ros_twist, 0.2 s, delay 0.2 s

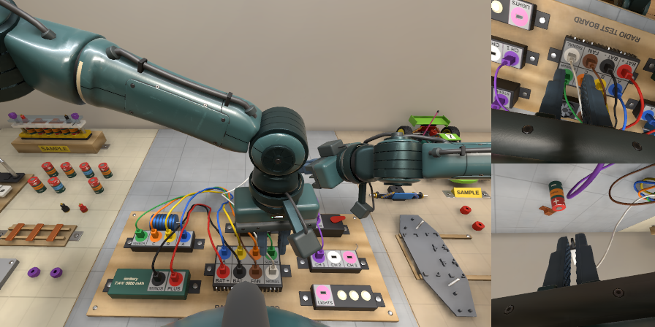R 503 -130 920, 62 45 -64, -60 80 -1, 8. L 310 -44 921, -8 -4 -100, -5 100 -3, 20. Base. Head 0 43. Camera 112 0 1295, 73 0 -68, 0 -100 0

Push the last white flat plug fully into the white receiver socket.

right_twist: {linear: {x: -0.079, y: 0.119, z: 0.003}, angular: {x: 0.00, y: 0.00, z: 0.00}}
right_gripper: {position: 0.000}
left_twist: {linear: {x: 0.175, y: 0.108, z: 0.069}, angular: {x: -0.15, y: 0.54, z: 0.46}}
left_gripper: {position: 0.026}
cmd_vel: {linear: {x: 0.000, y: 0.000}, angular: {z: 0.00}}
head: {pan: 0.00, tilt: 0.00}
